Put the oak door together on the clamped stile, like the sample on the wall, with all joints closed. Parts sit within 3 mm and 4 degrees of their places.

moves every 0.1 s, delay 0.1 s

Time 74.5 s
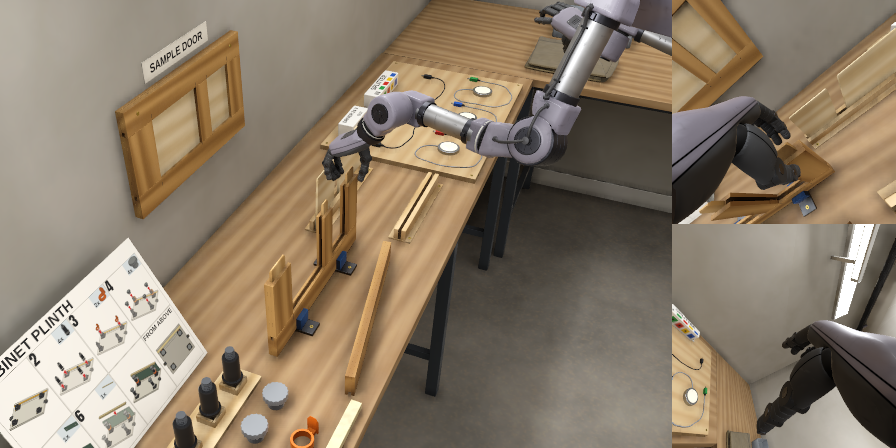C537 R656700732498557582437436543096t515488623i526605624m505606625r484606622l460602603e742681636 L513733611503600500588497453040t515481624i523426625m505426625r487426622l466425609e601683554

L500477501
L500489500
L500496500
hold
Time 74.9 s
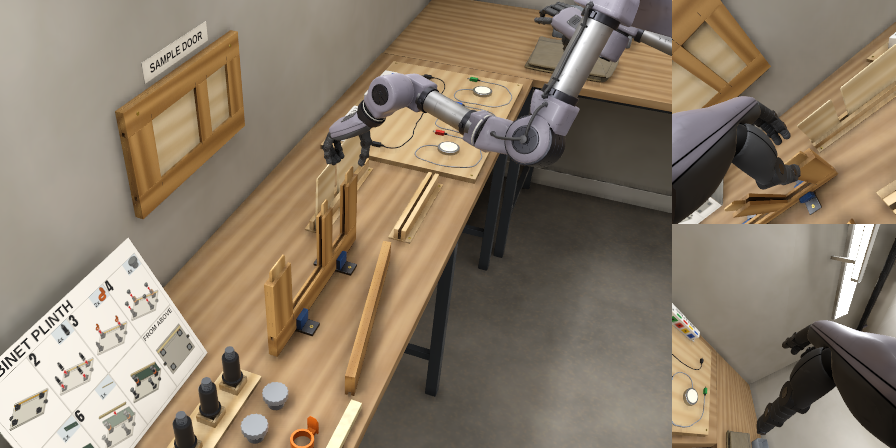C537 R656700732498557582437436543096t515488623i526605624m505606625r484606622l460602603e742681636 L513727611503600500588497453040t515481624i523426625m505426625r487426622l466425609e600681552

hold
Li500499500
Lt500503501i500495501m500498501r500501499
Lt499513502i501485502m500490502r501513494l501505499
Lt500523500i502479501m500479501r502530476l505522491
Lt500526498i502476498m500473500r502532456l507537470
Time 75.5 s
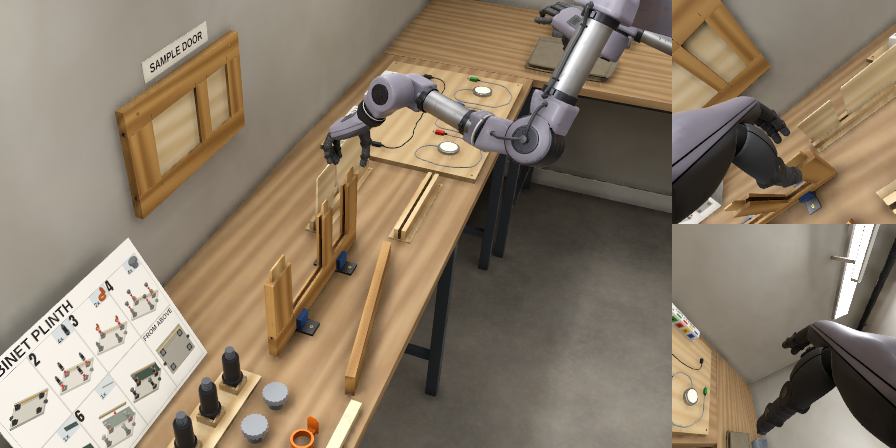C537 R656700732498557582437436543096t515488623i526605624m505606625r484606622l460602603e742681636 L513727611503600500588497453066t515493626i524411627m505415627r488442613l468434607e600681552

Lt500519497i502483497m500478498r501517458l505530457
Lr500503472l502511465
Lm500496499l500501483
Lr500500495l500501495
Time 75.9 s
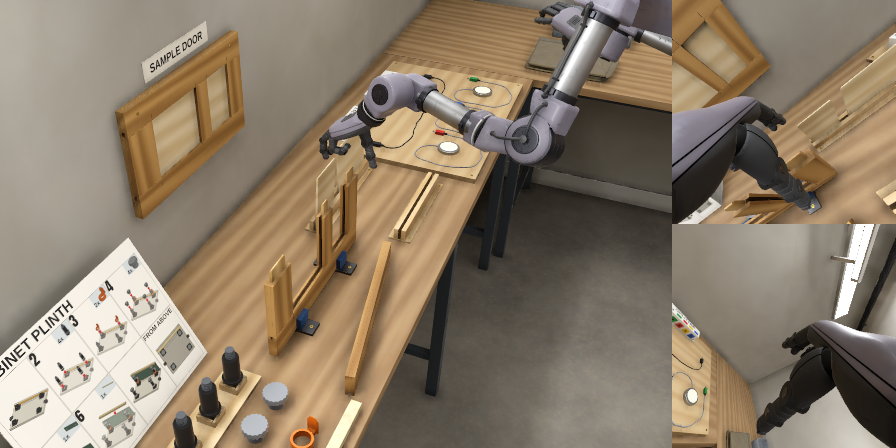C537 R656700732498557582437436543096t515488623i526605624m505606625r484606622l460602603e742681636 L513727611503600500588497453096t515512623i526395625m505394625r489459569l473462563e600681552

L500500501t500499500i500502500m500502500l500500496
L498496504500499501500t500495501i499505501m500506500
L495493508500498502500t500492501i499508500m500509500
L489497517501495503500t500490501i499507499m500510500
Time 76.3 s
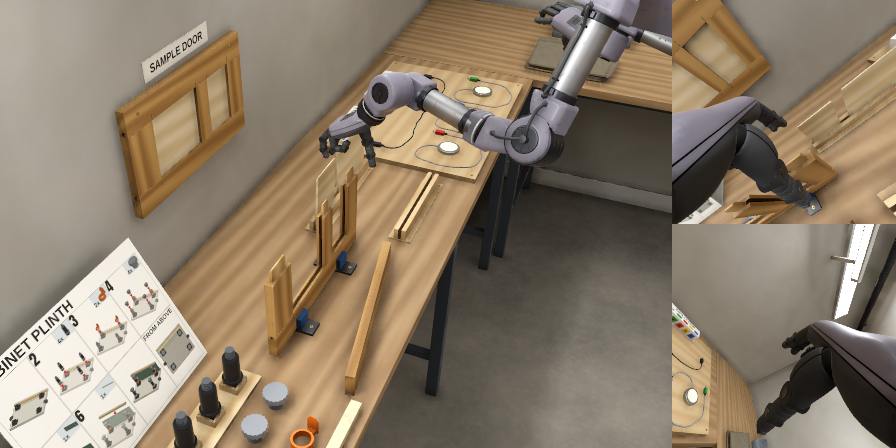C537 R656700732498557582437436543096t515488623i526605624m505606625r484606622l460602603e742681636 L512725612502600500589498454091t515507624i525402627m505400625r489460567l473463560e599682554

L483504525501492505500t500490500i499506498m500510500
L479512533501490506500t500490500i499506499m500510500
L478518536502489507500t500490500i499508500m500511500
L482527531502491506500t500489500i499510500m500511500
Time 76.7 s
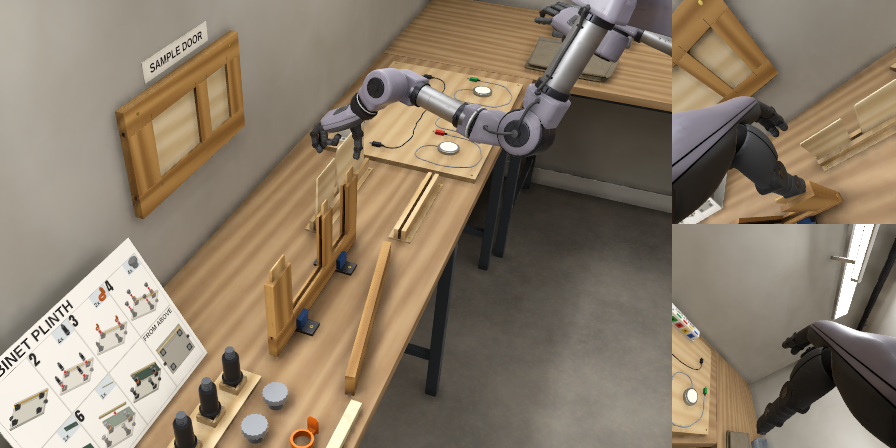C537 R656700732498557582437436543096t515488623i526605624m505606625r484606622l460602603e742681636 L504729625495600502594506466067t515494624i524412625m505413625r489460567l473463560e599685573

L488533521501494505500t500489500i499510500m500511500
L494532511t500489500i499510500m500511500
L497525505500498502500t500490500i499510500m500511500
L499514501t500492500i500505500m500505500
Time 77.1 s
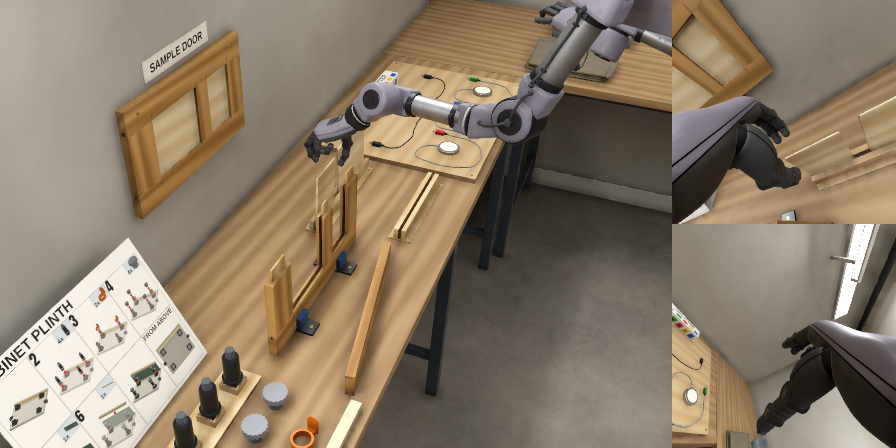C537 R656700732498557582437436543096t515488623i526605624m505606625r484606622l460602603e742681636 L501741631490599502595510472040t515481624i523425625m505427625r489460567l473463560e599685583

Lt500498500i500505500m500504500
Lt500497500i500504500
Lt501490498i500505499m500506498r500500498l500500499
Lt500499500i500501500m500501500r500500499l500499500 B500499499
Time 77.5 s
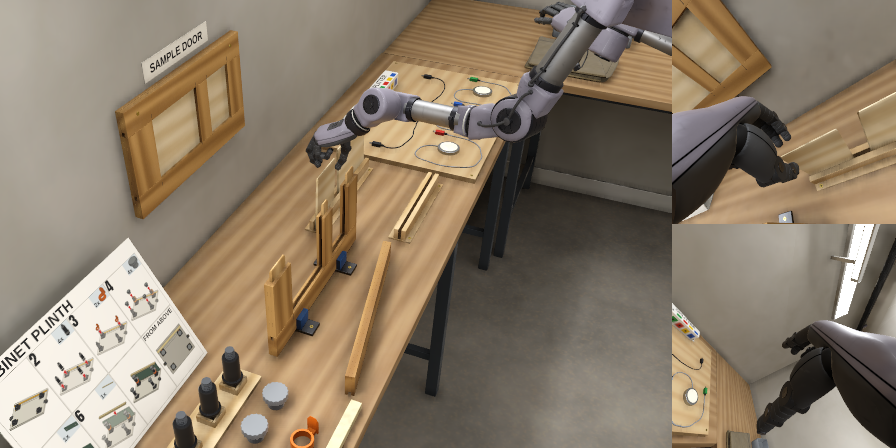C537 R656700732498557582437436543096t515488623i526605624m505606625r484606622l460602603e742681636 L501742631490599503595511472028t515475624i522431625m505432625r489460566l473462559e599685583

Lt500495499i500502500m500502500l500499500 B504491489
Lt500504501i500499501m500497501r500500501l500500501 B509479471
B514466454
B516459446
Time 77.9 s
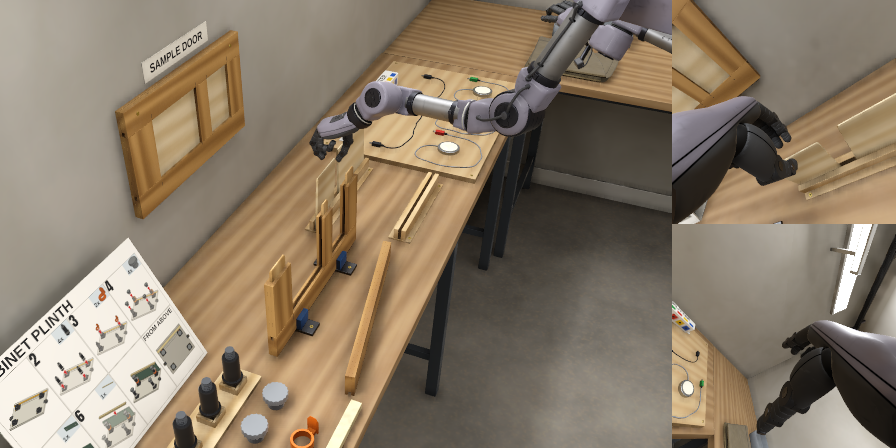C537 R667700740504557582440436548096t515488623i526605624m505606625r484606622l460602603e746681639 L505742650490599503593511465029t515475624i522431626m505431625r489460566l473462560e600685596

B516461448
B512472463
B506488483
hold
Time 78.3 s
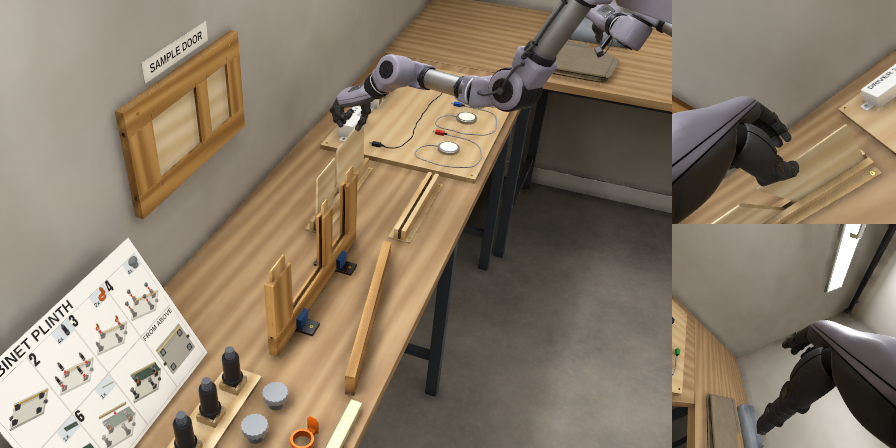C537 R687700754513557581446436554096t515488623i526605624m505606625r484606622l460602603e754681643 L516742683490599504589511455030t515476624i522431626m505431625r489460566l473462560e604685618

hold
hold
hold
hold
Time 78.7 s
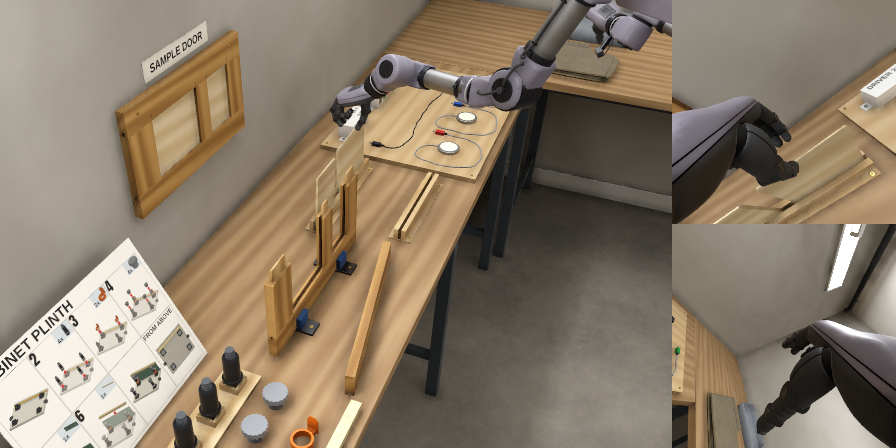C537 R686700752513557581445436554096t515488623i526605624m505606625r484606622l460602603e753681643 L515742681490599504589511456030t515476624i522431626m505431625r489460566l473462560e603685616

L500507500
L501515500
L501521500
L501523499
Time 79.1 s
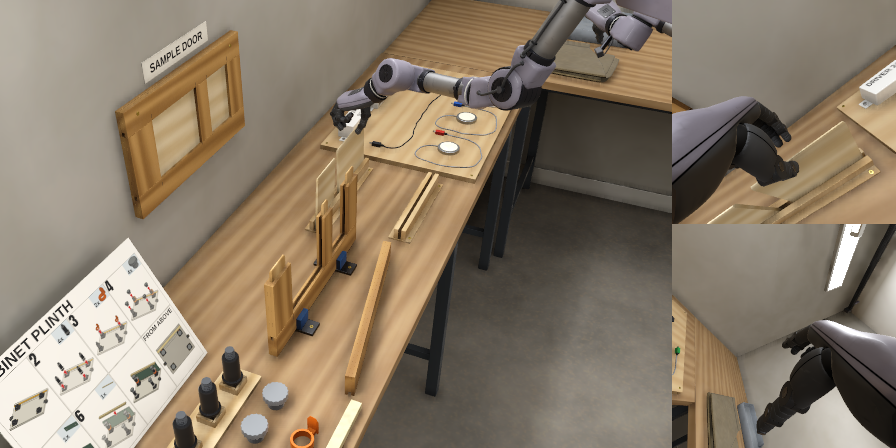C537 R686700753513557581445436554096t515488623i526605624m505606625r484606622l460602603e753681643 L515747681490599504589510456030t515476624i522431626m505431625r489460566l473462560e603685618

L501520500
L501516500
L500509500
hold
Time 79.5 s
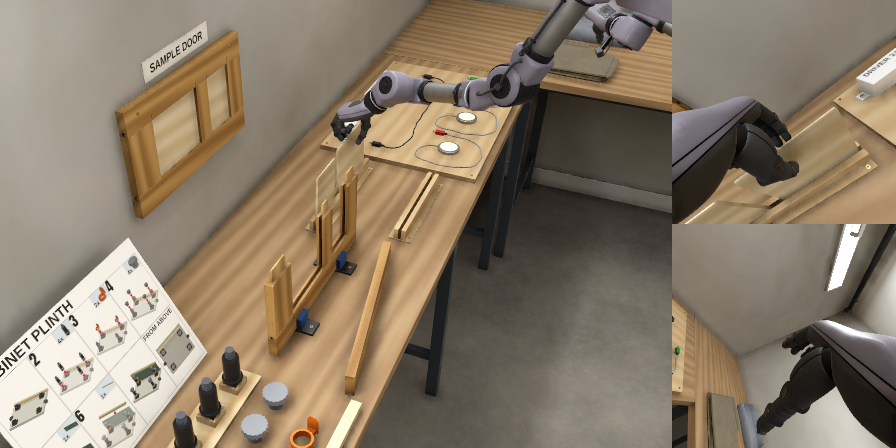C537 R686700753513557581445436554096t515488623i526605624m505606625r484606622l460602603e753681643 L516754681490599504589510456030t515476624i522431626m505431625r489460566l473462560e603684620

hold
hold
L500500500
hold
hold
L499500500
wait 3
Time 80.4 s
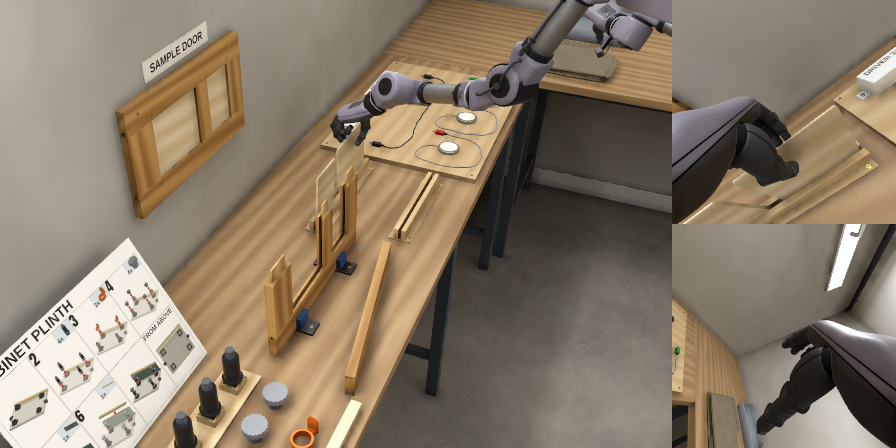C537 R686700753513557581445436554096t515488623i526605624m505606625r484606622l460602603e753681643 L515754680490599504589511456030t515476624i522431626m505431625r489460566l473462560e603684620

Lt500498500i500503500m500502500
Lt500494500i499506500m500505500
Li499506500
Lt500495500i499506500m500505500
Lt500496500i499506500m500505500
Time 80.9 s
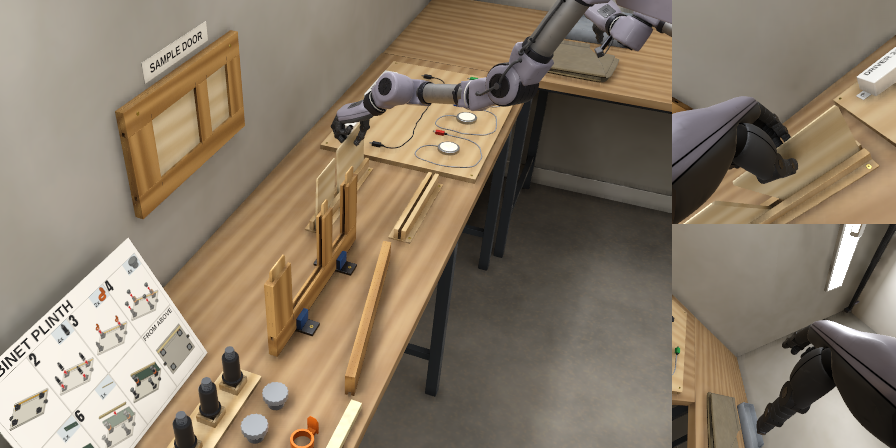C537 R686700753513557581445436554096t515488623i526605624m505606625r484606622l460602603e753681643 L515754680490599504589511456019t515470624i522437626m505436625r489460566l473462560e603684620

Lt500496500i499506500m500505500
Lt500496500i499507500m500505500
Lt500495500i499507499m500505500
Lt499495500i499506499m500505500
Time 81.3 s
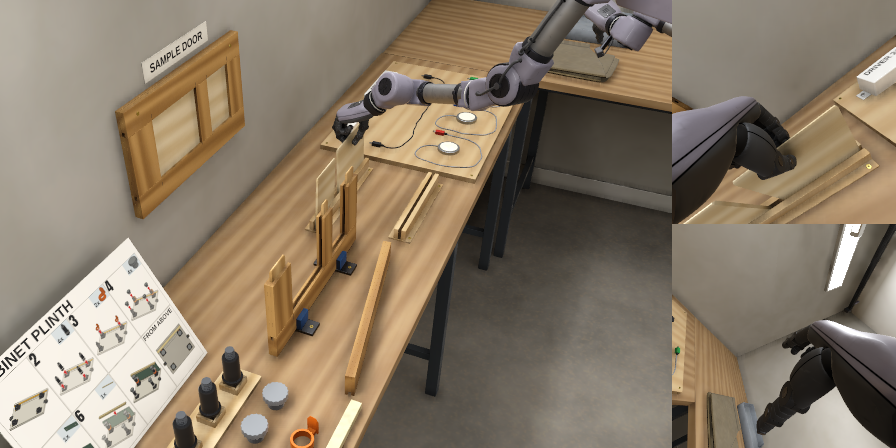C537 R686700753513557581445436554096t515488623i526605624m505606625r484606622l460602603e753681643 L515754680490599504589511456008t516466624i521444626m505441625r489460566l473462560e603684620

Lt499497500i500503500m500505500
Lt500500499i500501500m500505500
Lt501489497i499507498m500504498r500500499l500500499
L501500499t504469486i499517492m500512492r500500497l500500497
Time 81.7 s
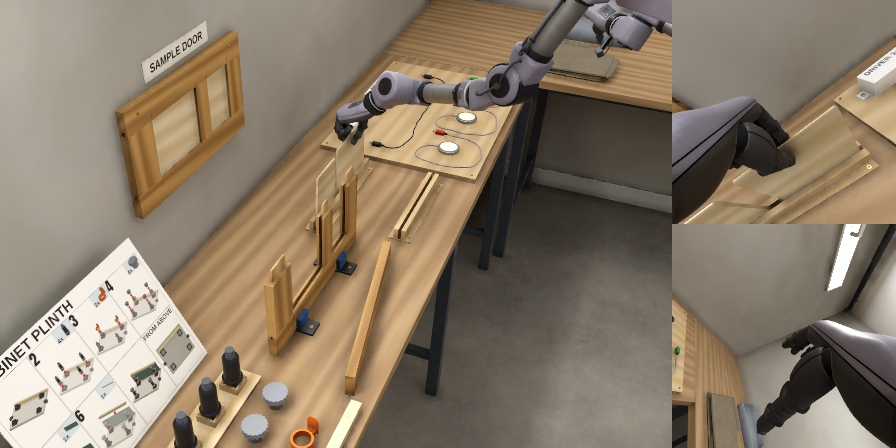C537 R686700753513557581445436554096t515488623i526605624m505606625r484606622l460602603e753681643 L515754680490599504589511456003t515465625i521446626m505447626r489460566l473462560e603684620

Lt507453471i498525486m500519486
L500498500t509451466i498528483m500522484r500500497l500500497
L499488501i498529483r500500497l500500498
L499476500t509453467m500523485l500500498
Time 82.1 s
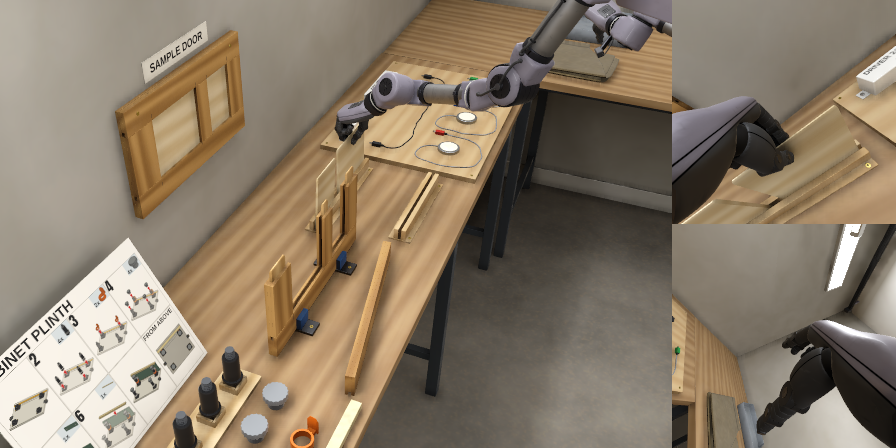C537 R686700753513557581445436554096t515488623i526605624m505606625r484606622l460602603e753681643 L515754680490599504589510456000t514461624i521447626m505447624r489460563l473462556e603684619

L497468497500501500500r500500497l500500498
L494464493500503500500l500500498
L487461485500506500500m500523484r500499497l500499498
L482459477500509500500
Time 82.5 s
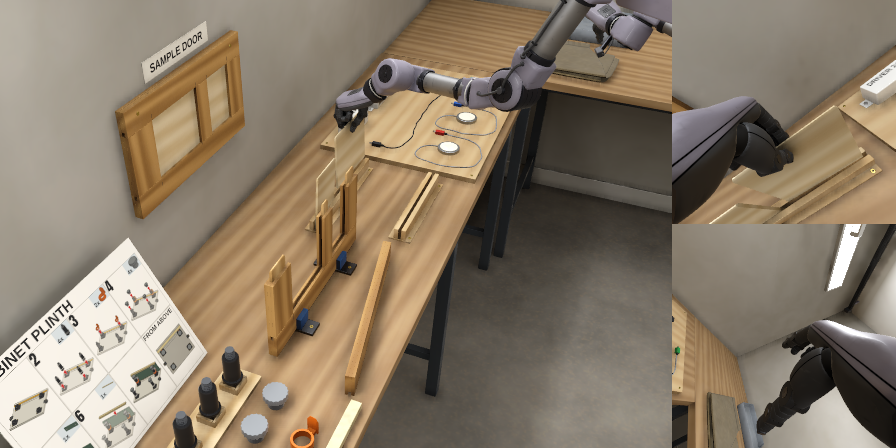C537 R686700753513557581445436554096t515488623i526605624m505606625r484606622l460602603e753681643 L513738677490599505587511452000t514461623i521447626m505447625r488459559l473462554e601685612

L479458473499511499500
L478456472499512499500t510453468i498530483r500499498l500499498
L478456473500512500500
L478455472500513500500
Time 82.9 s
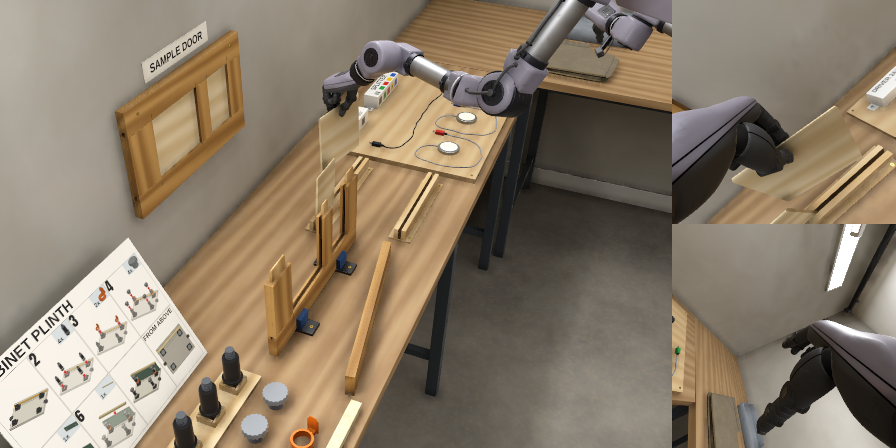C537 R686700753513557581445436554096t515488623i526605624m505606625r484606622l460602603e753681643 L505723668491599505579510440000t514460623i521447626m505447625r488458557l472461552e589678596

L478457472500512499500
L477456473501512499500
L477455471500512500500
L479457472500511500500
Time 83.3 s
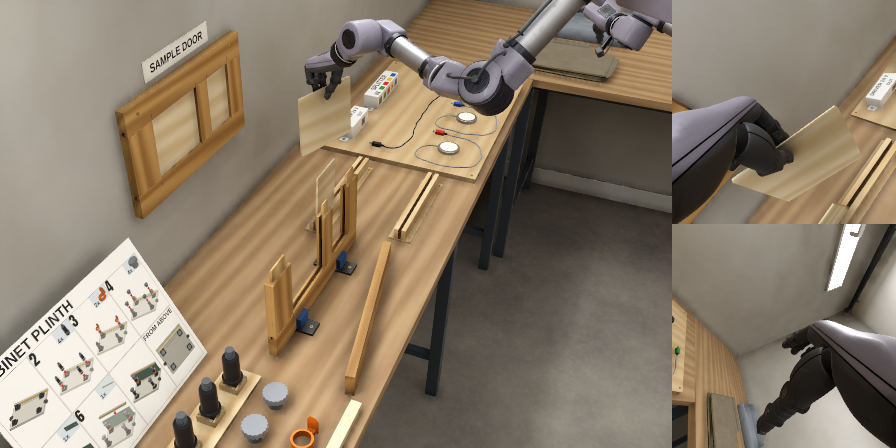C537 R686700753513557581445436554096t515488623i526605624m505606625r484606622l460602603e753681643 L496705656492599507568510427000t514461623i521447626m505447625r488458556l472461551e575663579

L481461476501510500500
L484469480501508499500
L488481485500506499500
L493493491500504500500
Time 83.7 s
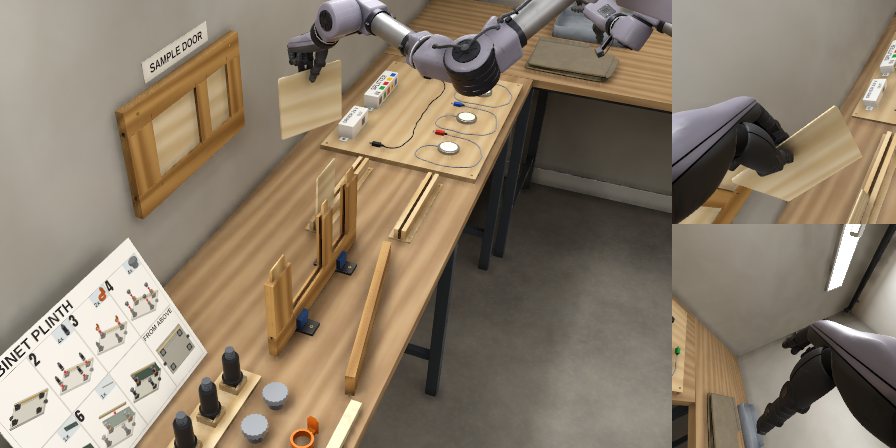C537 R686701753513557581445436554096t515488623i526605624m505606625r484606622l460602603e753681643 L489690647493599508557510419000t514461623i521447626m505447625r488458556l472461551e567648570

L497501496
hold
hold
hold
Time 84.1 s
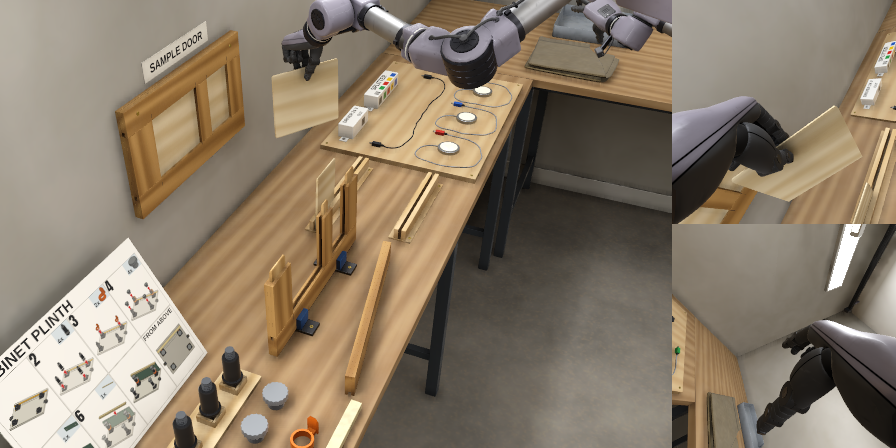C537 R686700753513557581445436554096t515488623i526605624m505606625r484606622l460602603e753681643 L487690645493599508555511417000t514461623i521447626m505447625r488458556l472461551e567647570

B500500501
B502501508
Lt511453468i498531482r500499500l500499500 B505502521
B509503536
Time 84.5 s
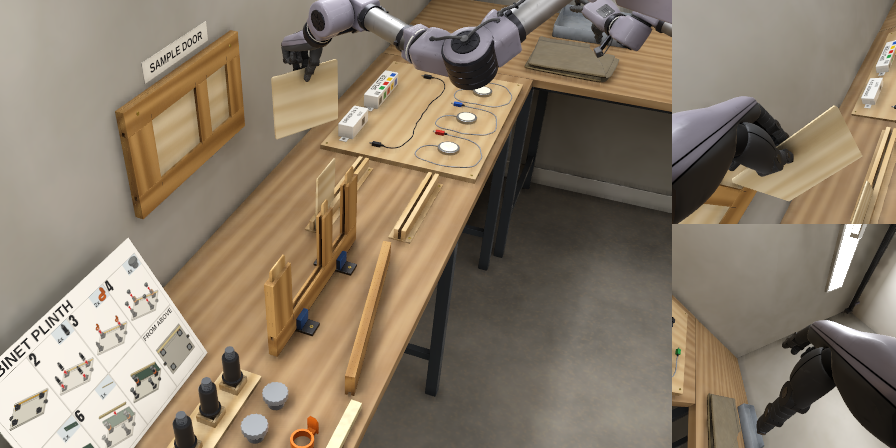C537 R682700753511557581444436552096t515488623i526605624m505606625r484606622l460602603e752681645 L486690641493599508557511419000t514461624i521447626m505447625r488458556l472460551e568647568

B513504550
B516505561
B518506569
B519506575
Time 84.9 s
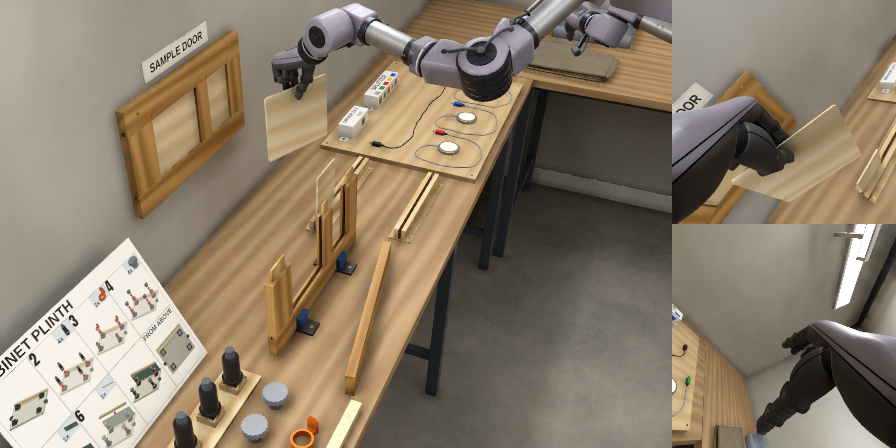C537 R656700754497557582436436542096t515488623i526605624m505606625r484606622l460602603e743681659 L482690611492599507570511429000t515461624i521447626m505447624r488457556l472460551e574647553

B519506577
B518506574
B517506570
B516505562
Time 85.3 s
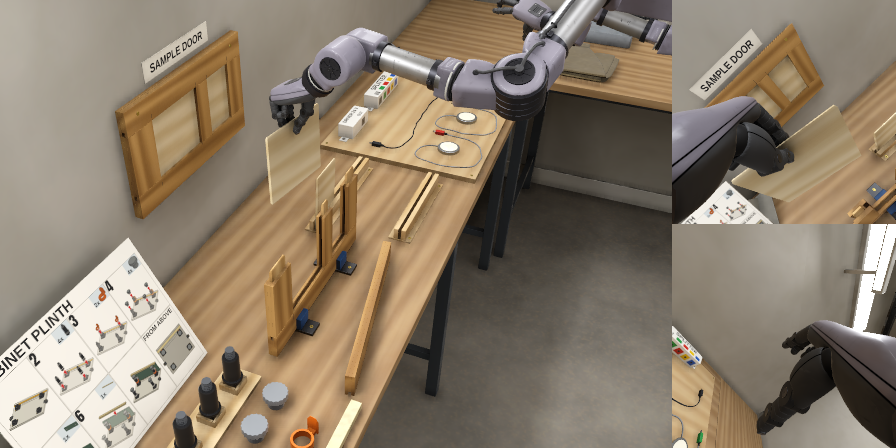C537 R623700750480557580429436528096t515488623i526605624m505606625r484606622l460602603e729681676 L484690572491599505584511446000t515461624i521447626m505447624r488457556l472460551e587647535

B513504551
B510503539
B506502523
B502501508
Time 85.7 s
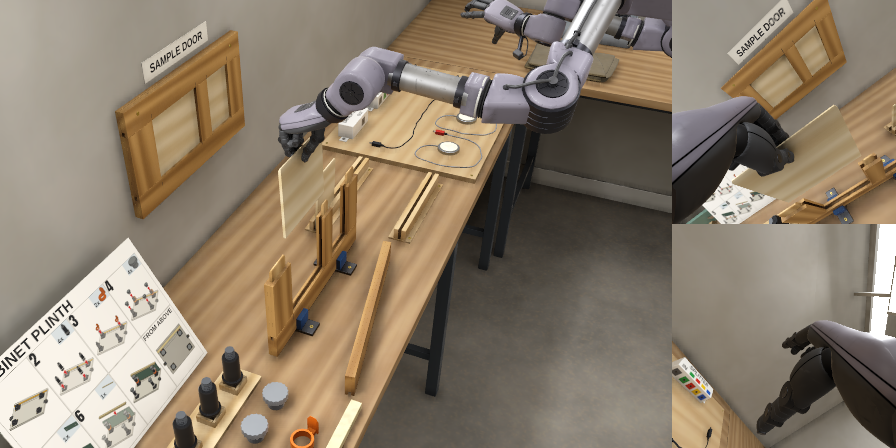C537 R606700744470557577426436519096t515488623i526605624m505606625r484606622l460602603e719681683 L488690552490599504589511456000t515461624i521447626m505447624r488457556l472460551e595647527

hold
hold
hold
hold
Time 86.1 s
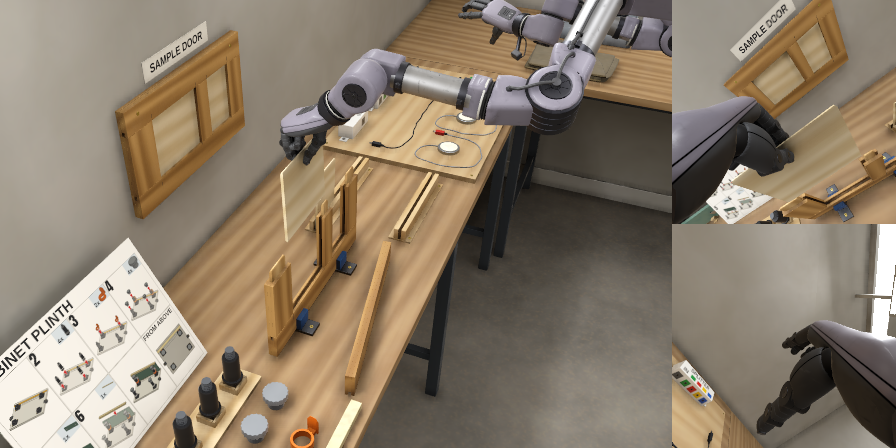C537 R606700744470557577426436519096t515488623i526605624m505606625r484606622l460602603e719681683 L488690552490599504589511456000t515461624i521447626m505447624r488457556l472460551e595647527

L500508501501500501500
L499518502502501502500
L500525502502501502500t510454468i498532481m500522485
L499524501502501502500
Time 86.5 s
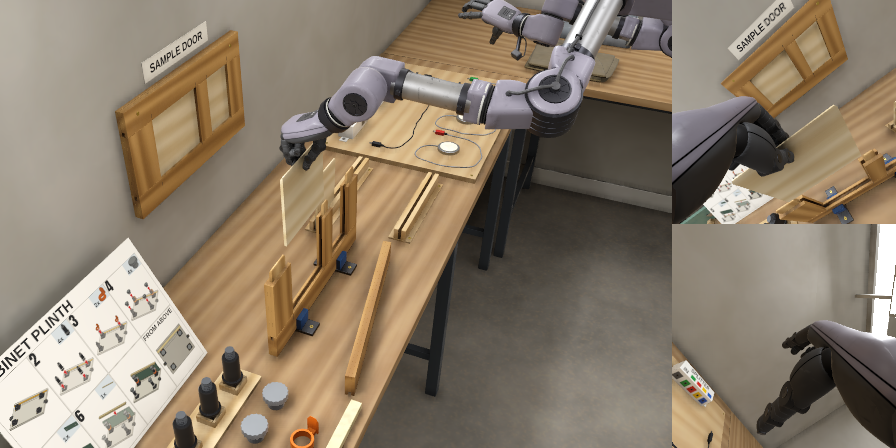C537 R606700744470557577426436519096t515488623i526605624m505606625r484606622l460602603e719681683 L488696552488599506589513456000t515461624i521447626m505447624r488457556l472460551e596650529

L499522500
L499519500
L500512500
hold
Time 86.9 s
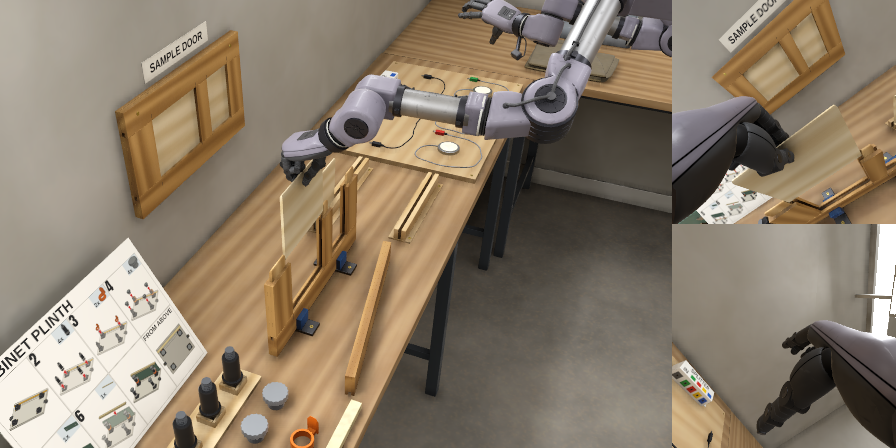C537 R606700744470557577426436519096t515488623i526605624m505606625r484606622l460602603e719681683 L488704552487599507588515456000t515461624i521447626m505447624r488457556l472460551e596655532

hold
hold
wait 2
L500504500
L500508501
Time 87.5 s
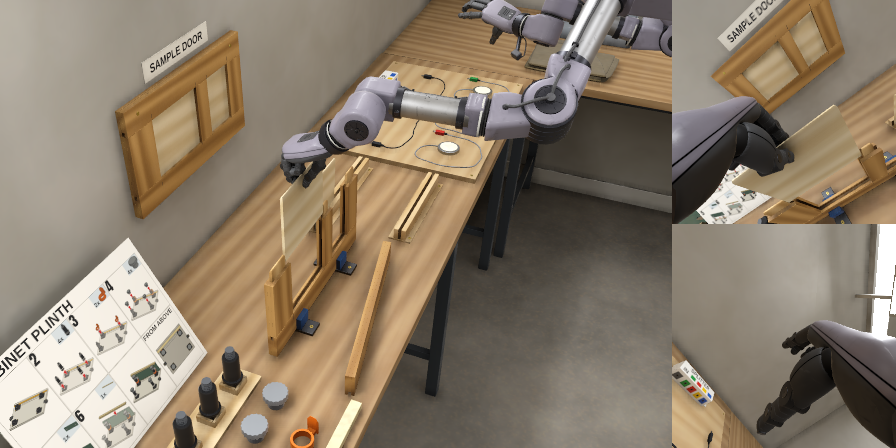C537 R606700744470557577426436519096t515488623i526605624m505606625r484606622l460602603e719681683 L488704552487599507588515455000t515461624i521447626m505447624r488457556l472460551e596655532

L500510501
L500509500
L500506500
hold
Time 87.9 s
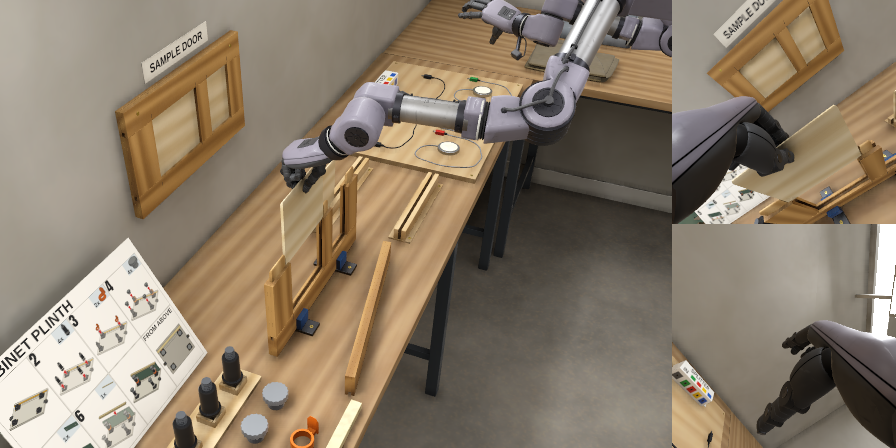C537 R606700744470557577426436519096t515488623i526605624m505606625r484606622l460602603e719681683 L488708552487599507588515456000t515461624i521447626m505447624r488457556l472460551e596657534

hold
hold
L500511500
L500525499
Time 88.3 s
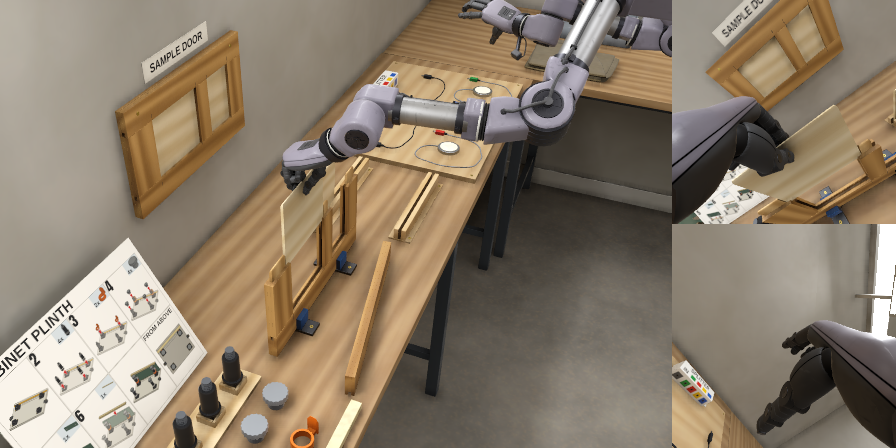C537 R606700744470557577426436519096t515488623i526605624m505606625r484606622l460602603e719681683 L488711552487599507588515455000t515461624i521447626m505447624r488457556l472460551e596658535

L501540500
L500548500
L500550500
L500547500t510454469i497533480m500522486
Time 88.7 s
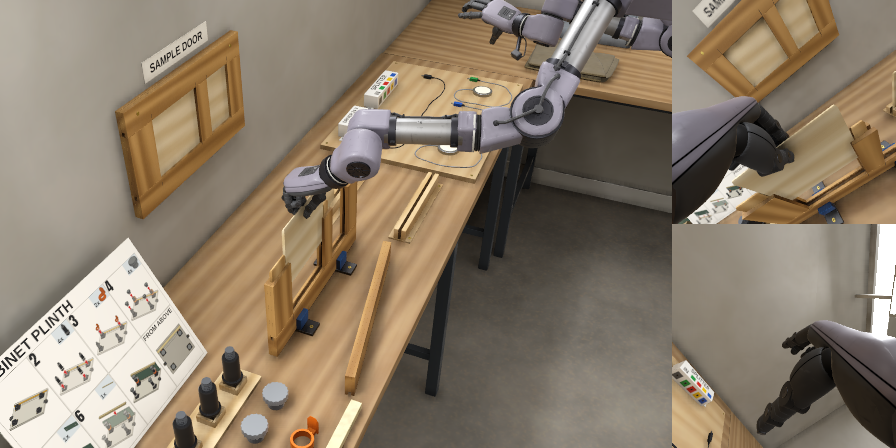C537 R606700744470557577426436519096t515488623i526605624m505606625r484606622l460602603e719681683 L488731552487599508588515455000t515461624i521447626m505447624r488457556l472460551e593665545

L500536500
L500526500
L500519499
L500516500
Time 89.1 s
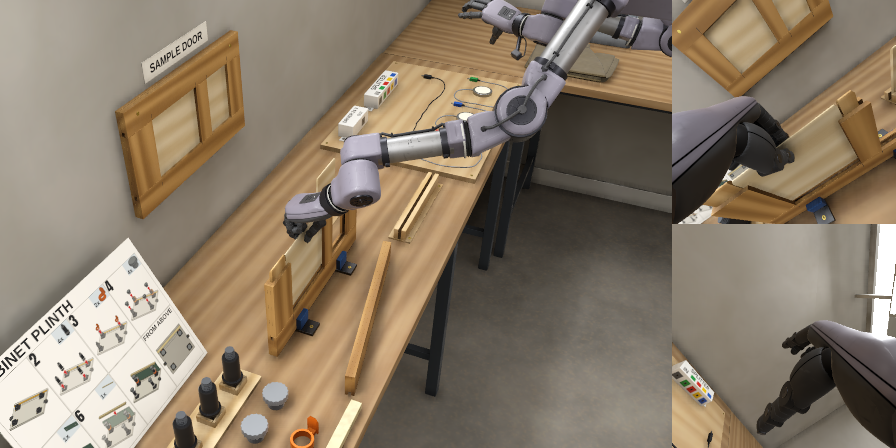C537 R606700744470557577426436519096t515488623i526605624m505606625r484606622l460602603e719681683 L488741553487599507588515455000t515461624i521447626m505448625r488457556l472460551e588666552

L500509500
hold
hold
Lt507463480i498526486m500517490
L500500499t502486495i499509496m500506497
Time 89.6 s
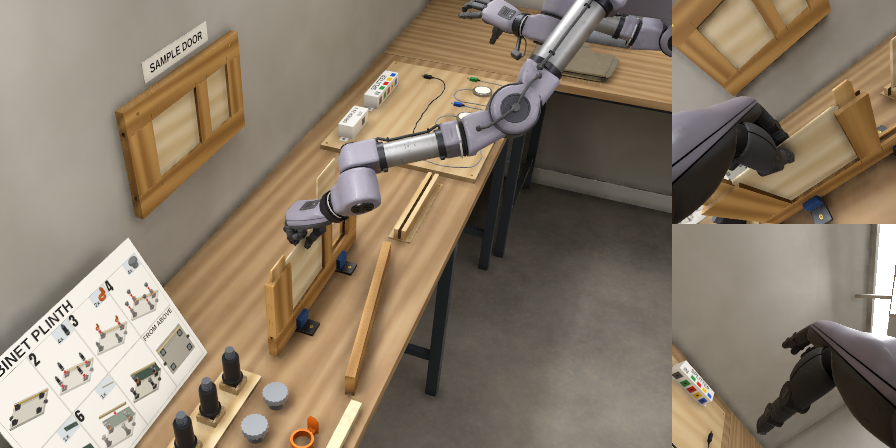C537 R606700744470557577426436519096t515488623i526605624m505606625r484606622l460602603e719681683 L488743553487599507588515455000t515461624i521447626m505448625r488457556l472460551e587666554

Lt500501500i500499500m500499500
hold
L500500500
L500498500t500500499i500500499m500500499
L500488500t500502499i500498499m500498499
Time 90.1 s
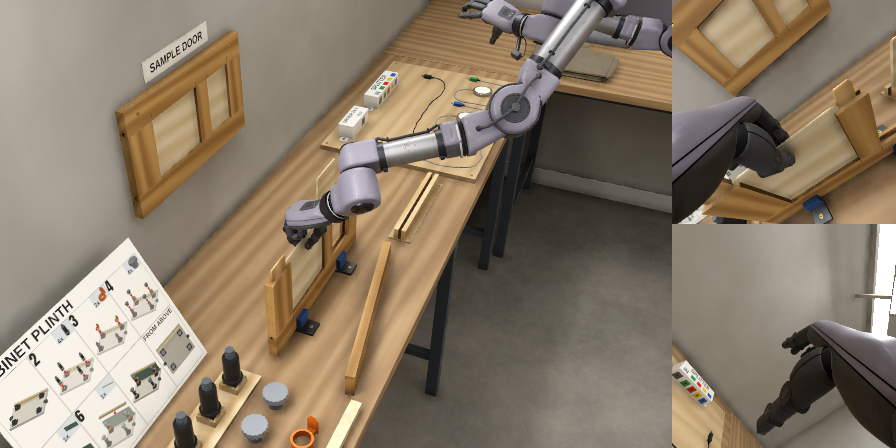C537 R606700744470557577426436519096t515488623i526605624m505606625r484606622l460602603e719681683 L488743552487599507588515455004t515464624i521445626m505446625r488457556l472460551e587666553

L500476500t500506500i501492499m500493500r500501503l500501502
L500465502t500510500i501488499m500489500r500501505l500501504
L501459507t500510501i501488500m500488501r500501505l500501504
L502464517r500501505l500501505
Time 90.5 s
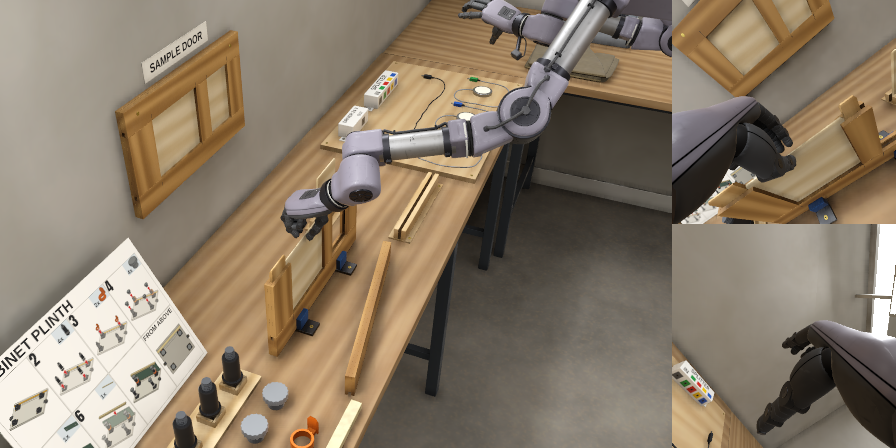C537 R606700744470557577426436519096t515488623i526605624m505606625r484606622l460602603e719681683 L488732553487599507588514456020t515471624i522436625m505437625r488458560l472461554e593666546

L504473528r500501504
L505485542500500499500r500501504l500501503
L506494551l500501502
L506499555500499499500
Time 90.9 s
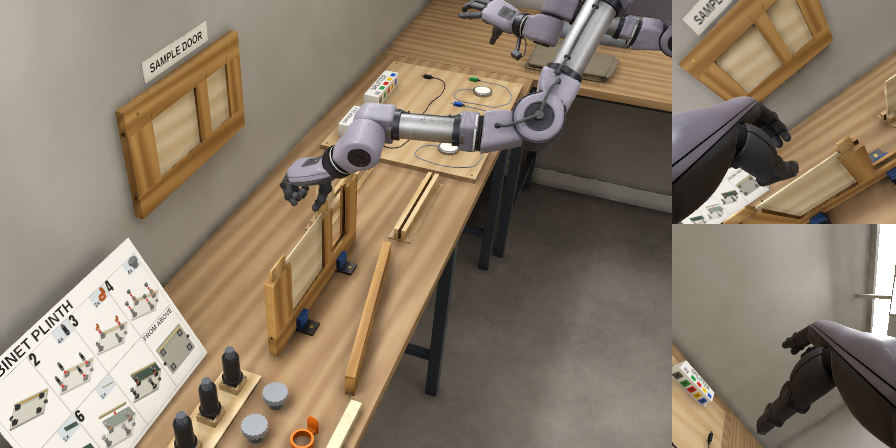C537 R606701744470557577426436519096t515488623i526605624m505606625r484606622l460602603e719681683 L490722566488599506589514456030t515476624i522431625m505431625r489459565l473462559e597670548

L506500554
L506500555499499499500
L507501555
L507500554
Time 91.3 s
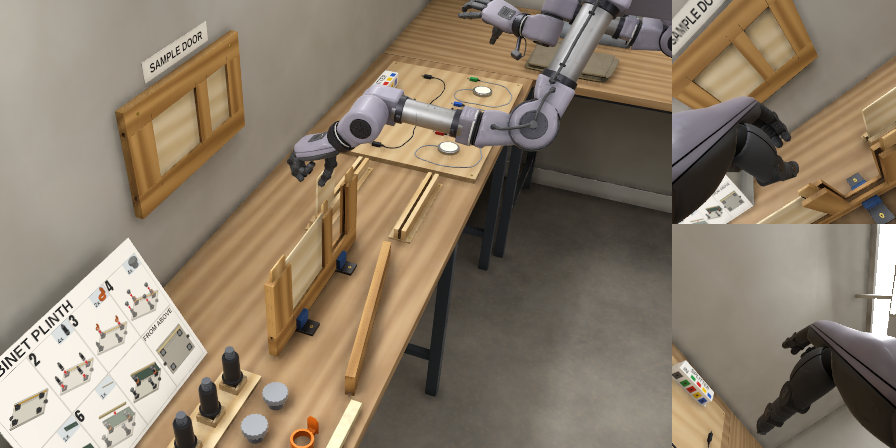C537 R606700744470557577426436519096t515488623i526605624m505606625r484606622l460602603e719681683 L493722589489599505589512457030t515476624i523431625m505431625r489459566l473462559e599679564

L507501553500500499500
L506500554499500499500
L506500555499500499500
L506502555
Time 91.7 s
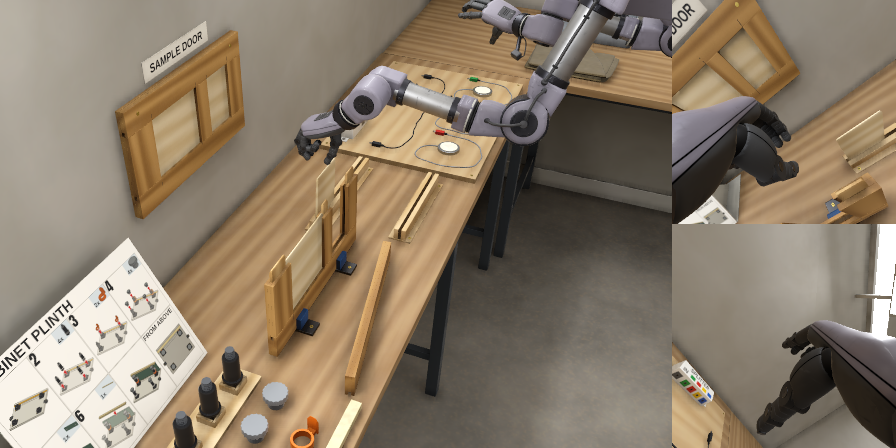C537 R606700744470557577426436519096t515488623i526605624m505606625r484606622l460602603e719681683 L496722611490599504590511457030t515476624i523431625m505431625r489459566l473462559e601684584

L506506553500499499500
L505515545
L505525538499500499500
L504534527
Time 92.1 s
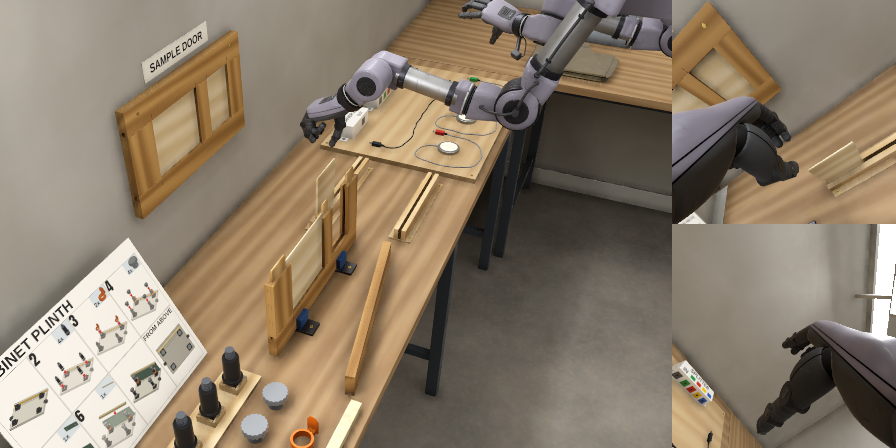C537 R606700744470557577426436519096t515488623i526605624m505606625r484606622l460602603e719681683 L498726631491600504590510458030t515476624i523431625m505431625r489459566l473462559e602684601

L502537516
L501534506
L500525502
L500514500
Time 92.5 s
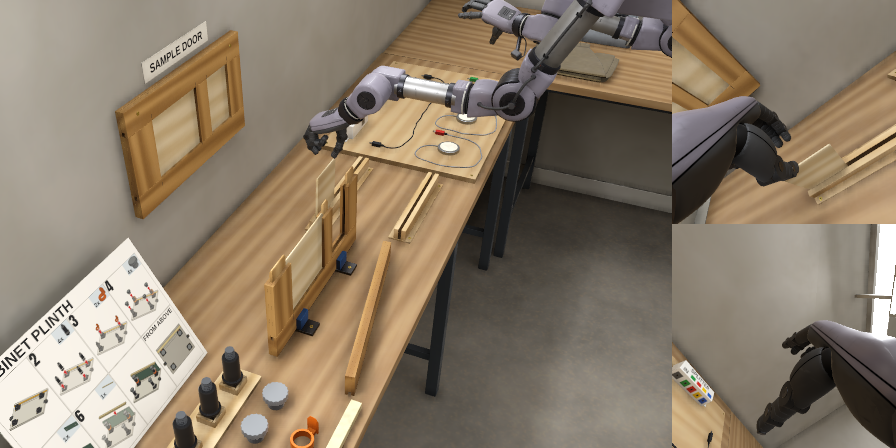C537 R606700744470557577426436519096t515488623i526605624m505606625r484606622l460602603e719681683 L499740638492600503590509457030t515476624i523430625m505431625r489459566l473462559e601683605

L500505499
hold
hold
L500507500500499500500
